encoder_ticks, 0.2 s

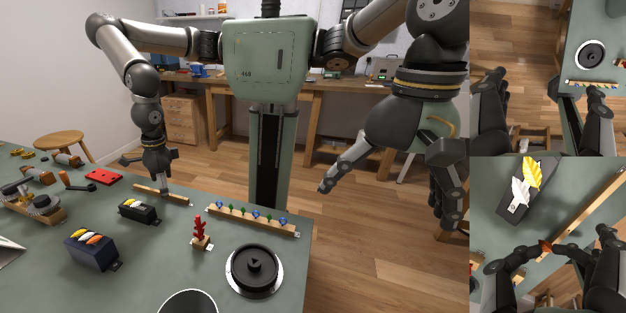R joints 104 34 -117 105 -68 6 -65, 513 -179 52, 1 0 -100, -72 -69 -1, 13, tips 0 -18 129, 23 82 143, 0 13 130, -23 83 143. L joints 129 33 -134 81 -76 34 -140, 602 315 244, 0 0 -100, 0 -100 0, 126, tips 0 76 145, 23 -74 147, 0 -74 147, -23 -74 147. Torso joints 692. Base. Camera 912 215 454, -81 -33 -49, -37 93 -2
3227,2435,713,3242,1276,2111,1313,13,0,-18,129,23,82,143,0,13,130,-23,83,143,3517,2424,529,2971,1184,2440,454,126,0,76,145,23,-74,147,0,-74,147,-23,-74,147,692,0,0,2048

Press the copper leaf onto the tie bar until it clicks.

3224,2418,722,3161,1262,2141,1342,0,0,-15,128,23,82,143,0,10,128,-23,84,143,3517,2424,529,2971,1185,2440,454,126,0,76,145,23,-74,147,0,-74,147,-23,-74,147,692,0,0,2048
